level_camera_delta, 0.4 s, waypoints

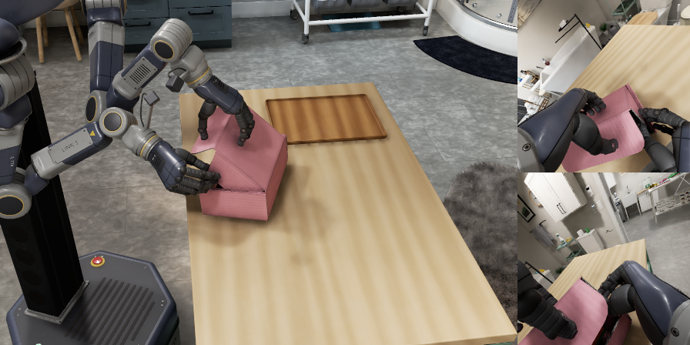R -89 809 1044, 89 43 14, 15 0 -99, 0, tips 13 36 124, 19 50 125, 4 51 125, -12 49 121, -28 48 109. L -70 754 1109, -6 100 1, -99 -6 11, 64, tips 15 -6 124, 21 -86 126, 4 -86 125, -13 -86 121, -28 -88 110. Base. Camera 1783, 1 61 79, 100 -1 0

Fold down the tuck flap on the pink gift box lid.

R500499500500498501500t502516495i501487495m500500500r499500499l500500500 L502506500499500494497t498497500i500500500m500500500r500499500l500500500 B500501500
